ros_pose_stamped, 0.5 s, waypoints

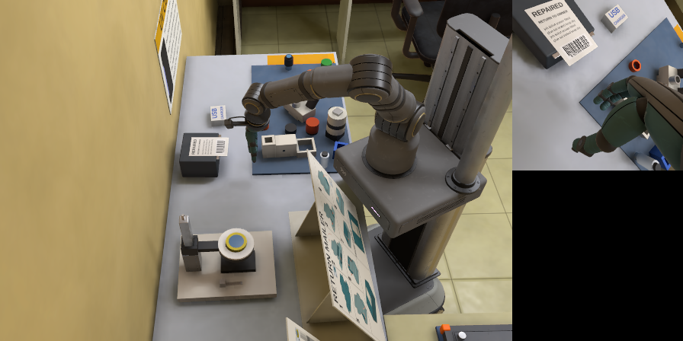R 382 -196 131, 19 41 -89, -33 -83 -45, 56, tips 13 5 105, 18 73 105, 3 74 105. Base. Camera 792 702 1225, -27 -59 -76, -89 45 -3
pose: {position: {x: 0.3823, y: -0.1955, z: 0.1306}, orientation: {x: -0.955, y: 0.185, z: -0.054, w: 0.223}}
gripper: {position: 0.0558}
thumb: {thumb_x: 0.0126, thumb_y: 0.0052, thumb_z: 0.1047}
index: {index_x: 0.0177, index_y: 0.0734, index_z: 0.1052}
middle: {middle_x: 0.0032, middle_y: 0.0737, middle_z: 0.1050}
base: {forward: 0.0000, left: 0.0000, turn_left: 0.000}

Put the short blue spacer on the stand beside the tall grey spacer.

pose: {position: {x: 0.2972, y: -0.2308, z: 0.1313}, orientation: {x: -0.837, y: 0.470, z: -0.079, w: 0.270}}
thumb: {thumb_x: 0.0129, thumb_y: 0.0054, thumb_z: 0.1047}
index: {index_x: 0.0177, index_y: 0.0736, index_z: 0.1052}
middle: {middle_x: 0.0032, middle_y: 0.0745, middle_z: 0.1050}
base: {forward: -0.0001, left: 0.0000, turn_left: 0.000}
